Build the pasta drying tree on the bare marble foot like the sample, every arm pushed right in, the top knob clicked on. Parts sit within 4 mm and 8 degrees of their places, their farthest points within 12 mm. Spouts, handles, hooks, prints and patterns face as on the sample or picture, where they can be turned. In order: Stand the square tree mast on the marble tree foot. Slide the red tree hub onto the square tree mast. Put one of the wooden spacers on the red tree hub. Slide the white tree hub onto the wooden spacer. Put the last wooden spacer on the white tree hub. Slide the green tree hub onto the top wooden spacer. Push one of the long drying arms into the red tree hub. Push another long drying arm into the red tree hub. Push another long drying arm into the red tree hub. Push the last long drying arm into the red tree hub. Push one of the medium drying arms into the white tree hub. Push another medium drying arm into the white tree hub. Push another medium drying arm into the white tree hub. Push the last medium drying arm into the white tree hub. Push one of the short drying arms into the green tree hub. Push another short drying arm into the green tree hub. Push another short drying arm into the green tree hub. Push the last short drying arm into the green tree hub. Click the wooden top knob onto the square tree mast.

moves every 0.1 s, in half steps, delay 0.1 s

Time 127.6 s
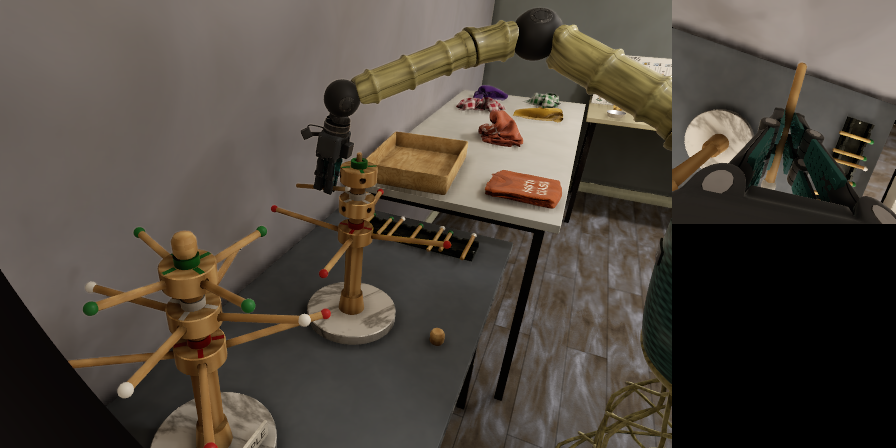C528 R492623531484598509551500586010e615532544

R462454397499580498500e438460404
R464458393499582498500e439468398
R469464389500584500500e443474398
R474470386500586500500e448478397
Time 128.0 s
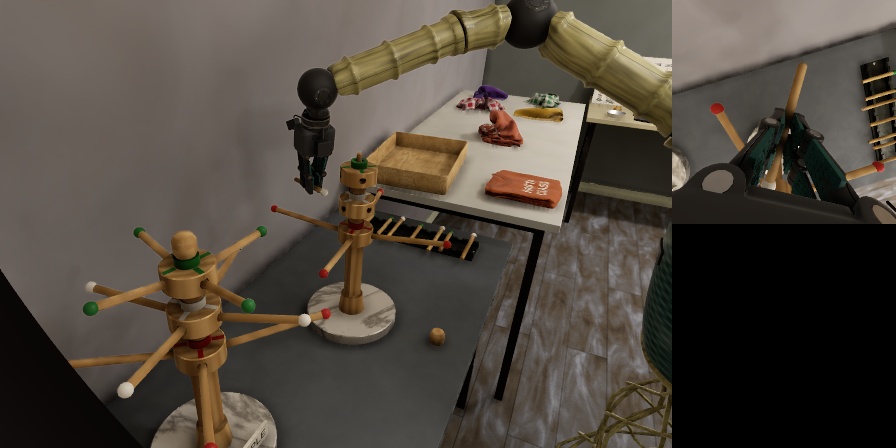C528 R484613508493599514591500542010e601523523

R483476384500586500500e455482400
R492482383500584500500e461486405
R502488383500584500500e468486412
R511492389500582500500e477486420
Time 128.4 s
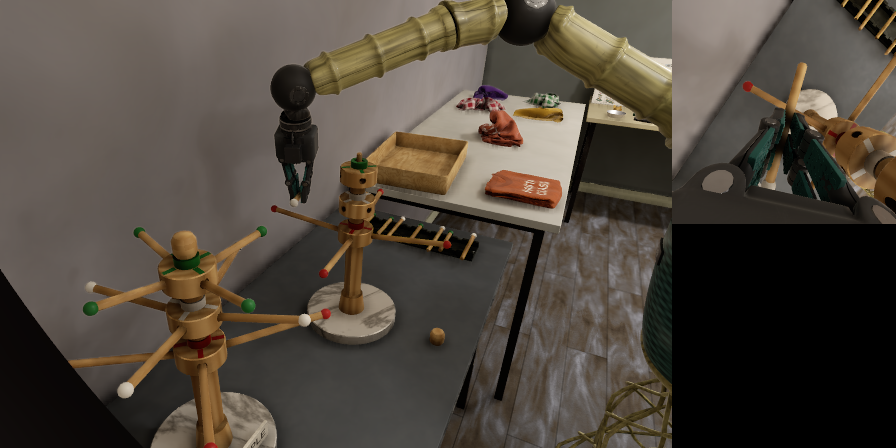C528 R480608483503599516598500479010e591519501

R518498406500570500500e485486439
R519502424500560500500e492488454
R516500454500542500500e497488472
R511500475500526500500e501494487
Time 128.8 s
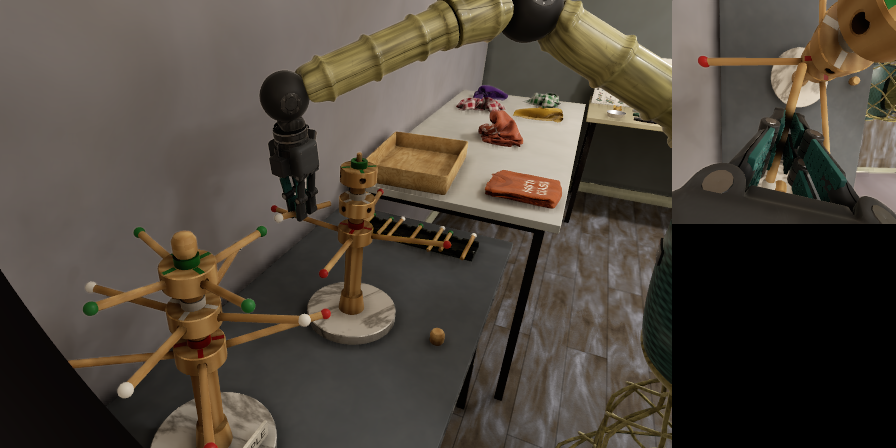C528 R483607462511599512572501431010e588516486

hold
R502500499
R500500500
R500500500500500500500
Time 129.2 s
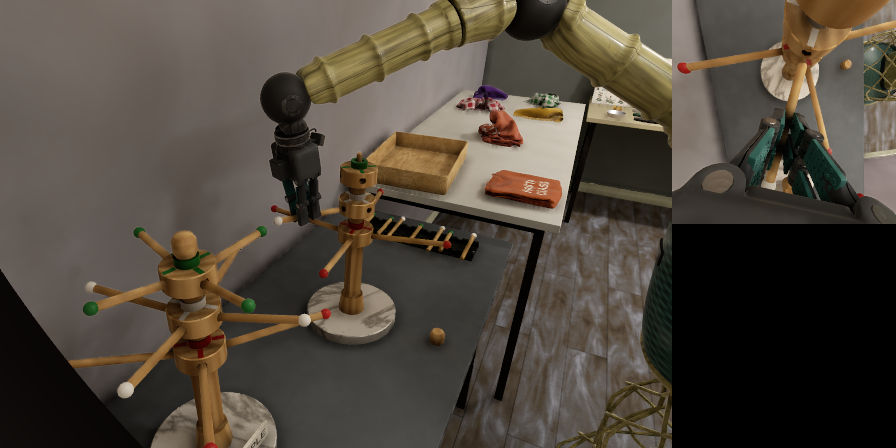C528 R485607458512599511564501423010e588515485

hold
hold
hold
R501500502
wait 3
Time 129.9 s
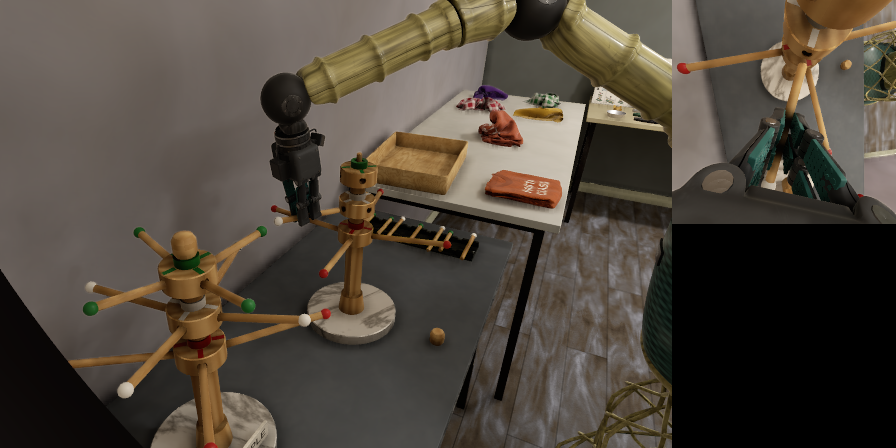C528 R485607459512599511564501423010e588515485

R503500500500502500500
R505500504
R509500509
R511500509
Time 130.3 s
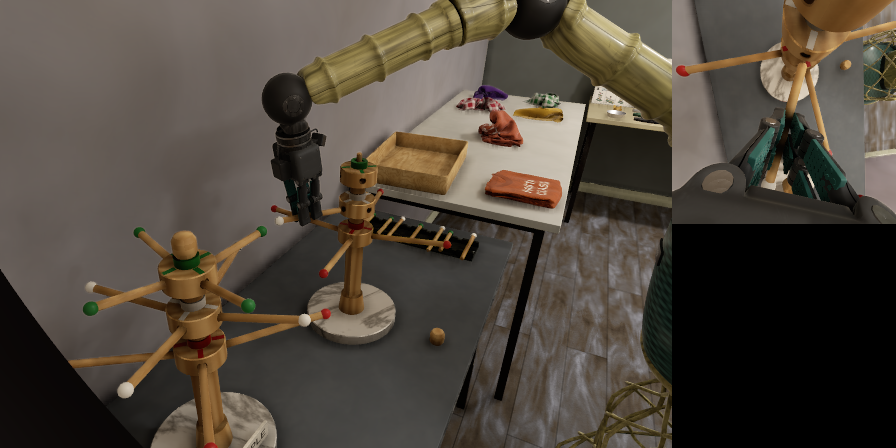C528 R485607459512599511563501422010e588515485

R511500509
R510500510
R506500508
R505500506496500498500
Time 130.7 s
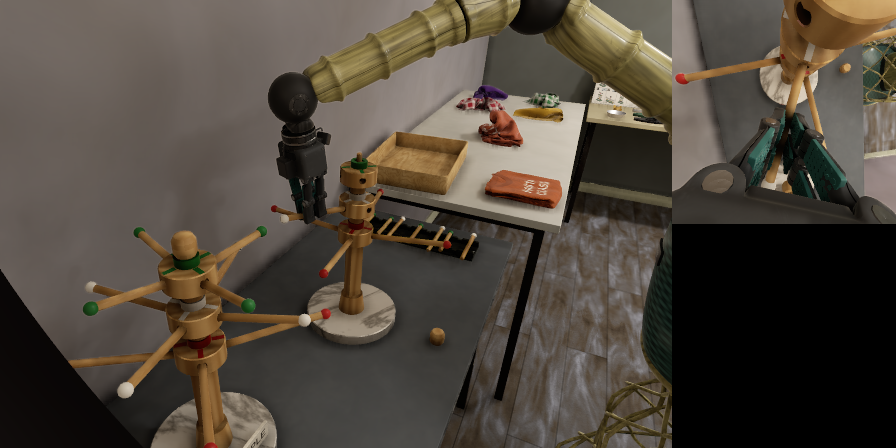C528 R488608461512599511563501422010e590513487

R502500506482496486500
R500500507467492472500
R497502510458492466500e463596541
R499502508457492464500e459608532
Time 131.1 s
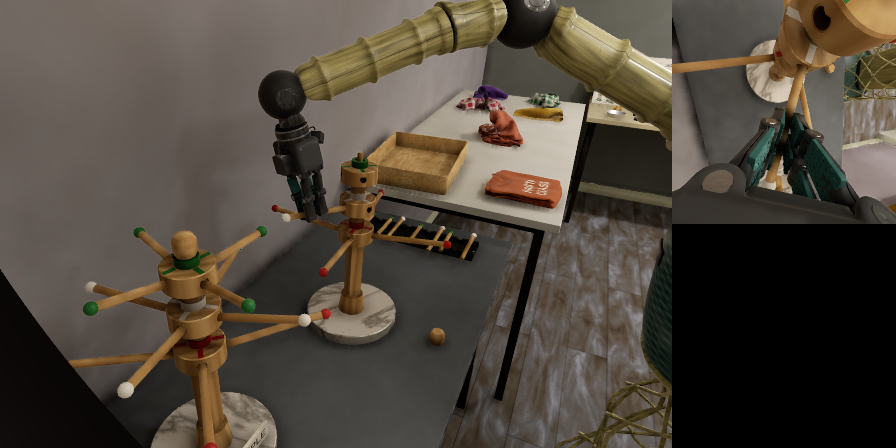C528 R488608462525597495564479426010e588520492

R500502507457492464500
R501502504463492470500
R501502502496498495500
R506500498532504524500
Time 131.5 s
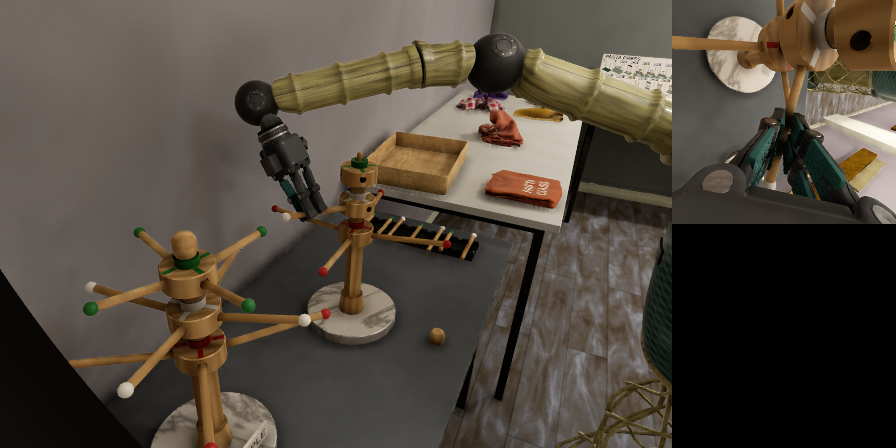C528 R487609464546584472559447439010e579542495

R512494499546508540500e551376503
R513496501549510541500e553380489
R508500501551510540500e548386460
R504500499545508534500
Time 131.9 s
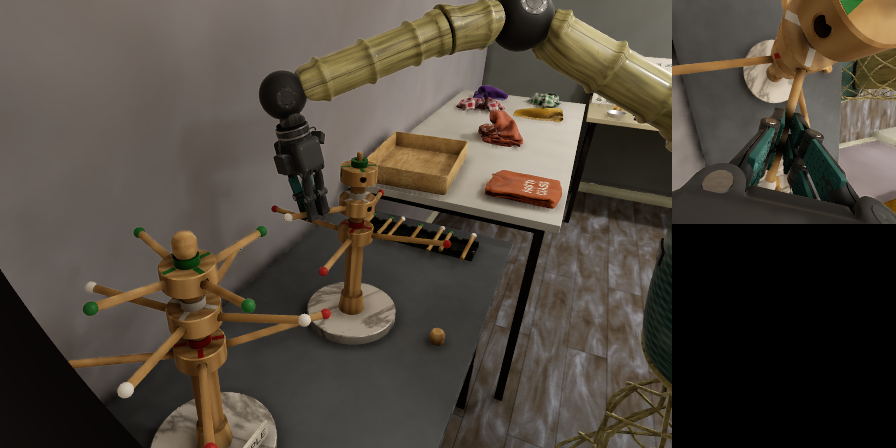C528 R489608463520598501564488424010e588521494

R503498498510502507500
R500498503471496477500
R495502514452492461500e461602555
R498504514450490457500e455618540
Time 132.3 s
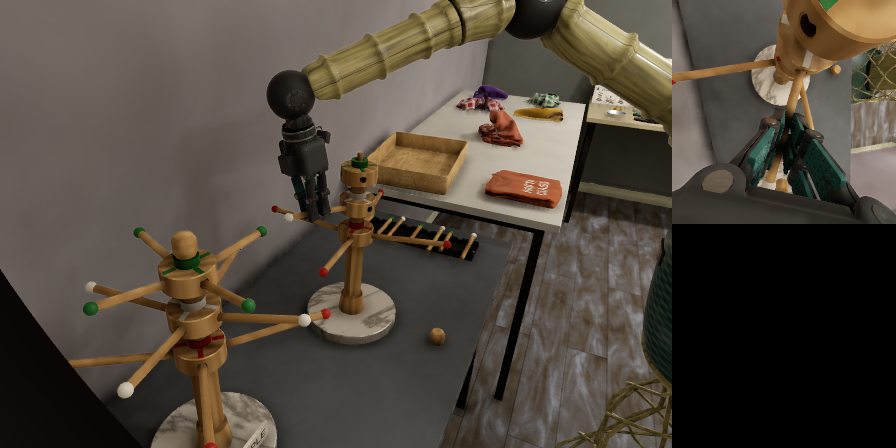C528 R489608463521598499564485425010e590515492

R500502507451490459500e452626520
R500502503458490466500
R501502502493498493500
R505500496528506522500
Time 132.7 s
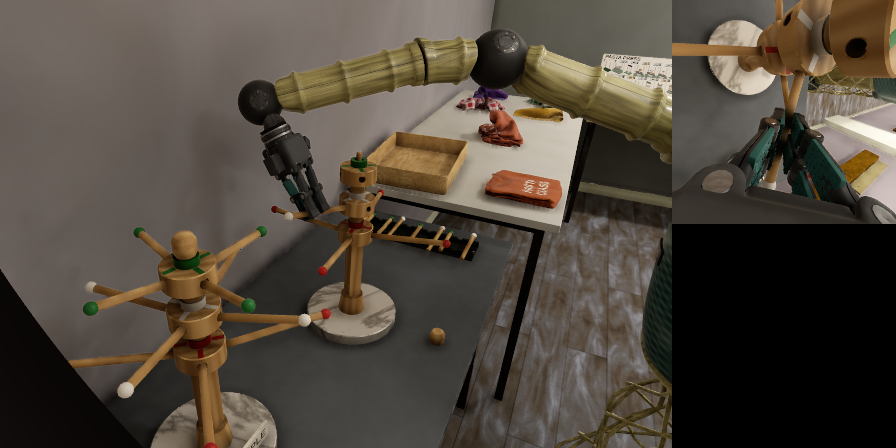C528 R488609465546584472560448439010e580540497

R511494495548508539500e549380499
R512496499550508543500
R508498501551510540500
R507500500543510533500
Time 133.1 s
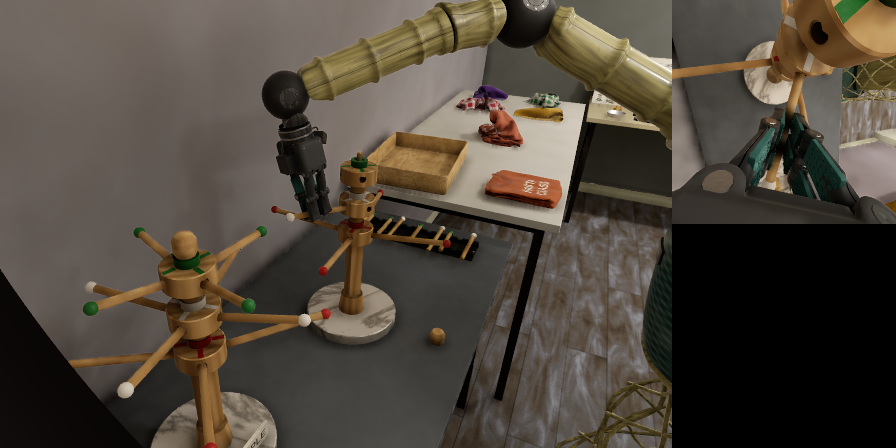C528 R490608464519598501564488424010e589520495

R504498499509502506500e510482490
R500498503471494477500
R495502514455492461500
R497502512450490457500e456618542
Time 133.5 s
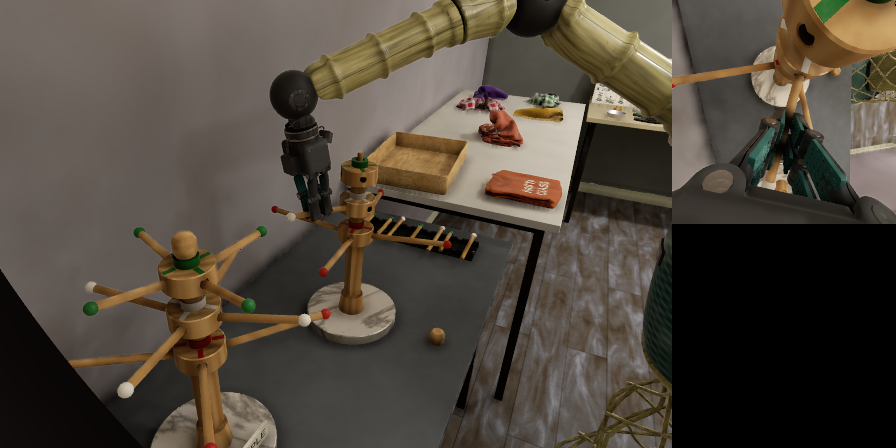C528 R490608464521598499564486425010e591514493

R501500504451490459500e453628527
R501502504457490464500
R502502503491498491500
R505500496531506522500
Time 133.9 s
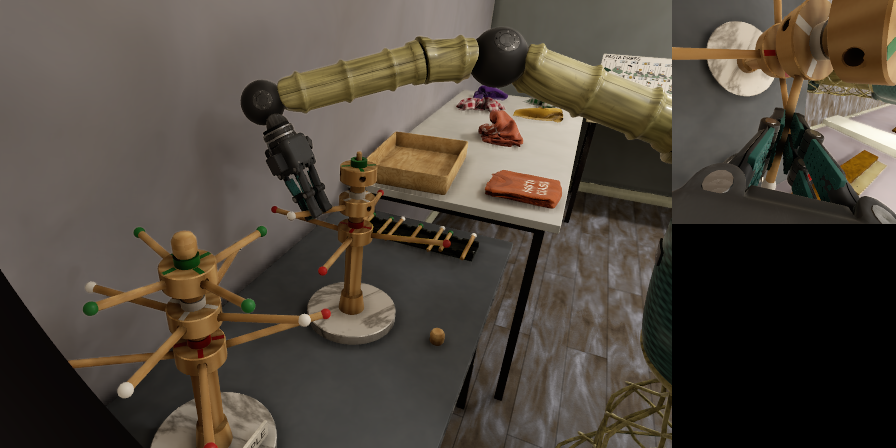C528 R489609466546584472560447439010e581539498

R511494495548508539500e548380495
R512494499550510543500
R508498501551510540500
R507500500543510533500
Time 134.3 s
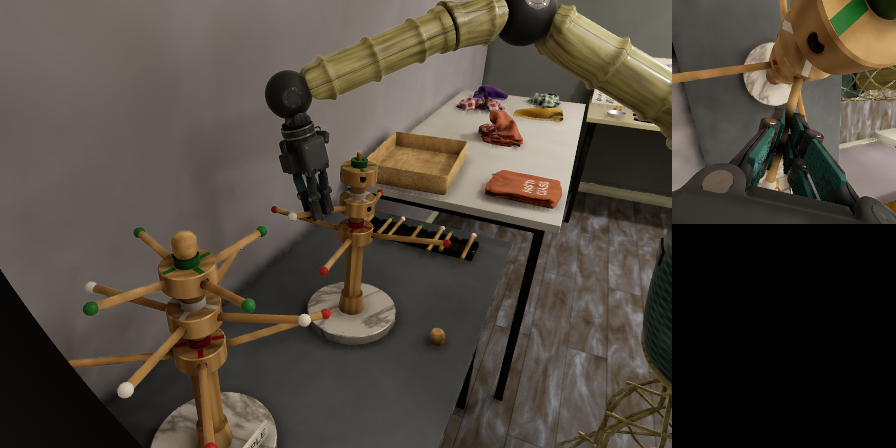C528 R491608465519598501564488424010e590519496

R503498498509502506500e507484490
R498498501472494476500
R495504514454492460500
R497504512450492457500e457618546
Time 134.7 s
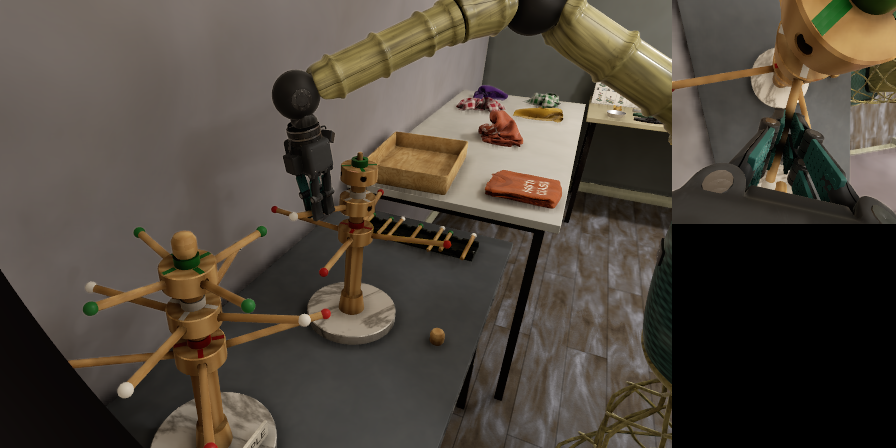C528 R491608465521598499564485425010e591514493

R502500506451490459500e454624528
R501502504457490464500
R501502502489496491500
R504500495523504518500
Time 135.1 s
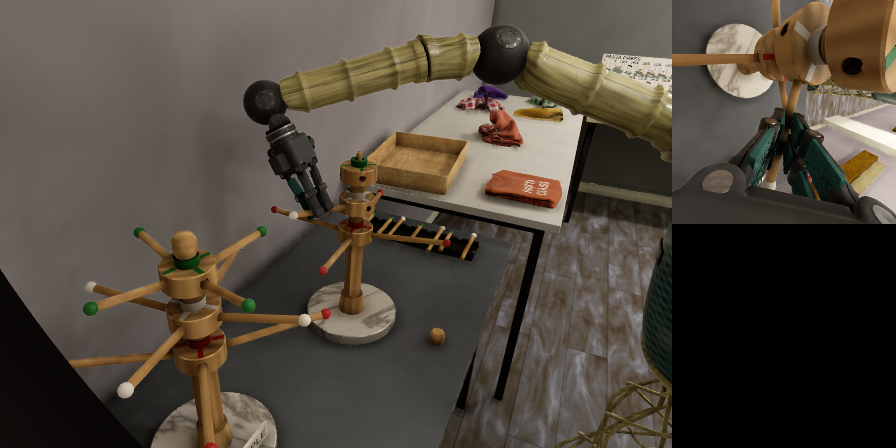C528 R491609467546584471559447440010e582538499

R511494495541506532500e541398495
R512496499545508534500e545396487
R506498501545510534500e542400470
R507500500541510530500
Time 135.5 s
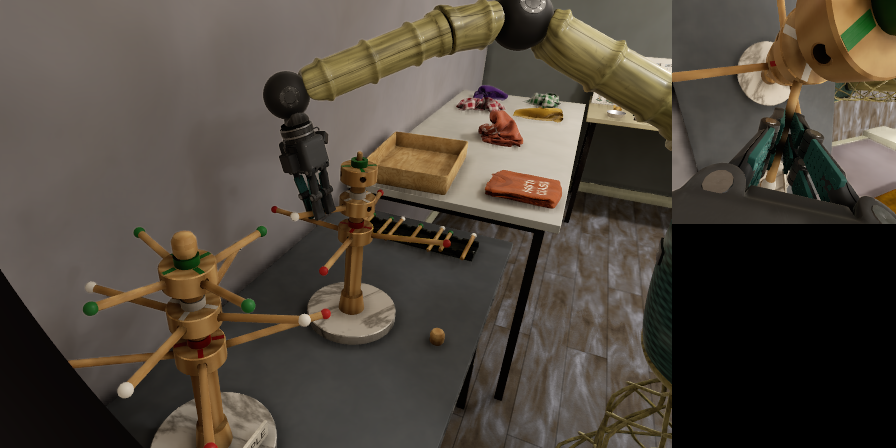C528 R492609466523597496565481426010e589521498

R507498500526506518500
hold
R500500503
R497502500503502498500
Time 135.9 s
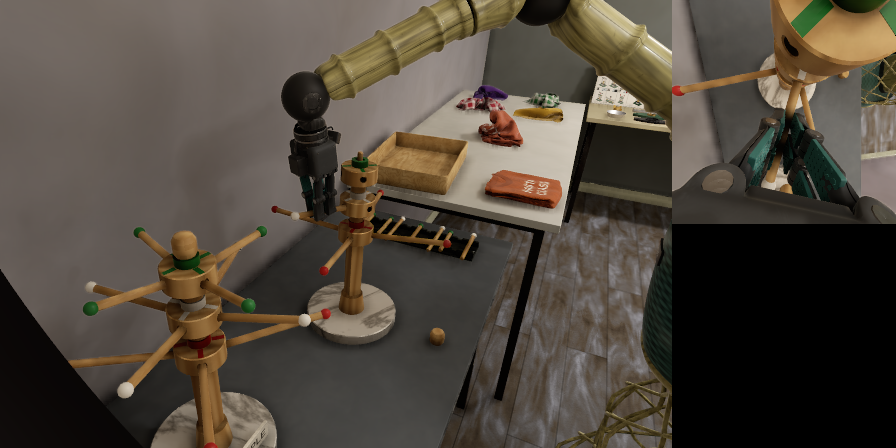C528 R492608466511599509563500423010e594509492

hold
R499500496
R499500498
hold
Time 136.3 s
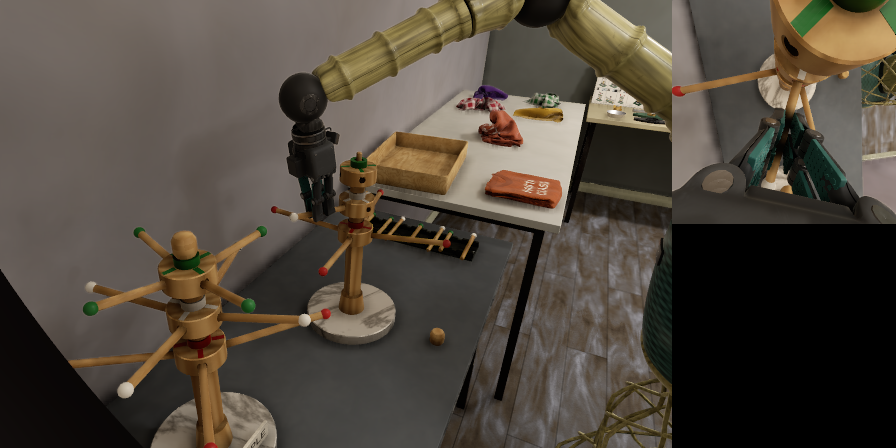C528 R492609465512599510563500422010e593510491

hold
hold
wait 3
R500500497
hold
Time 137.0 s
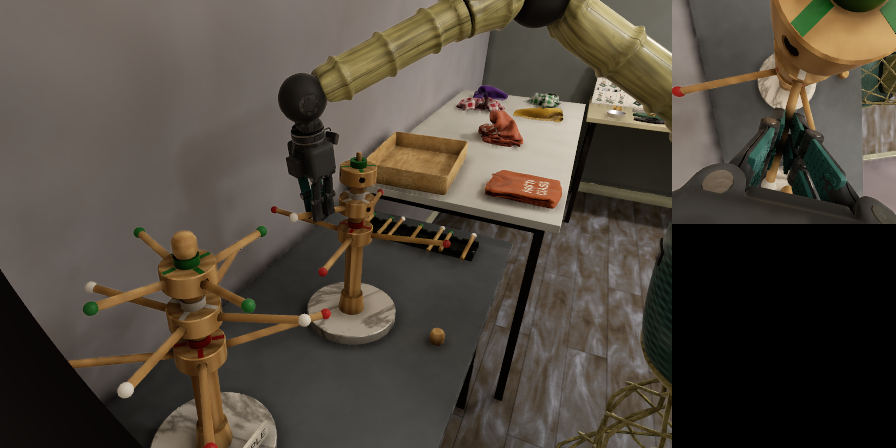C528 R492609465512599510563500422010e593510490

hold
hold
R500498500500500500523
hold
hold
